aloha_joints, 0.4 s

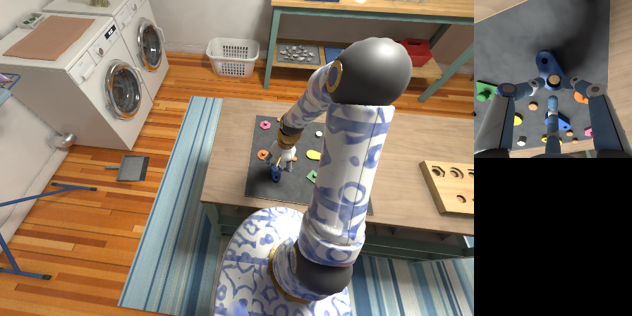R joints -3 31 4 125 -6 24 -29, 427 43 65, 0 0 -100, 76 65 0, 30, tips 0 -23 147, 20 12 147, -20 12 146. Torso joints 543. Base. Camera 8 159 777, 52 6 -85, 12 -99 0
[-0.048, 0.543, 0.077, 2.185, -0.101, 0.413, -0.505, 0.21, 0.000, -0.023, 0.147, 0.020, 0.012, 0.147, -0.020, 0.012, 0.146, 0.543, 0.000, 0.000, 0.000]

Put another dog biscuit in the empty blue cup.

[-0.024, 0.594, 0.084, 2.012, -0.093, 0.535, -0.523, 0.24, 0.000, -0.025, 0.147, 0.022, 0.013, 0.147, -0.022, 0.013, 0.146, 0.543, 0.000, 0.000, 0.000]
